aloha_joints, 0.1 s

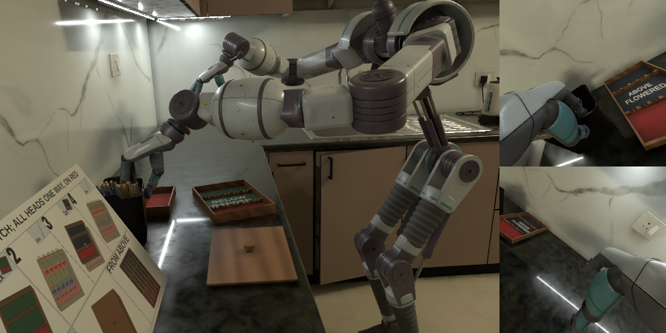R joints 74 65 -40 121 -124 82 -135, 676 -332 1066, 0 0 -100, 100 0 0, 119, tips 21 -14 152, 30 130 154, 6 130 155. L joints 94 47 -76 83 47 -54 45, 921 296 930, 11 1 -99, -99 0 -11, 0, tips 21 -46 152, 33 -65 154, 8 -64 154. Torso joints 470. Base. Camera 814 1361 1284, -16 -95 -28, -98 18 -4
[1.643, 0.818, -1.320, 1.447, 0.827, -0.941, 0.783, 0.00, 0.021, -0.046, 0.152, 0.033, -0.065, 0.154, 0.008, -0.064, 0.154, 1.287, 1.141, -0.695, 2.110, -2.164, 1.436, -2.364, 1.00, 0.021, -0.014, 0.152, 0.030, 0.130, 0.154, 0.006, 0.130, 0.155, 0.470, 0.000, 0.000, 0.000]

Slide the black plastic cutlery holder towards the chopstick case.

[1.635, 0.825, -1.315, 1.484, 0.802, -0.980, 0.839, 0.00, 0.023, -0.057, 0.149, 0.032, -0.060, 0.152, 0.008, -0.059, 0.151, 1.288, 1.141, -0.696, 2.110, -2.165, 1.437, -2.365, 1.00, 0.021, -0.014, 0.152, 0.030, 0.130, 0.154, 0.006, 0.130, 0.155, 0.470, 0.000, 0.000, 0.000]
